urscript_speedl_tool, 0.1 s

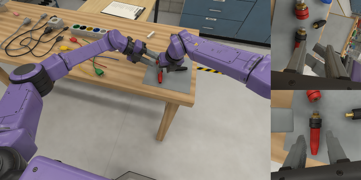R 132 520 491, -13 94 31, 99 9 15, 39. L 88 496 530, 87 50 -4, 50 -87 -2, 36. Camera 576, 0 81 58, 100 0 0

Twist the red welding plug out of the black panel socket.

speedl(in_tool([-0.012, -0.017, 0.040, -0.19, 0.21, 0.47]), a=5) # right
rq_move(162) # right
speedl(in_tool([0.000, 0.000, 0.000, 0.00, 0.00, 0.00]), a=5) # left
rq_move(156) # left
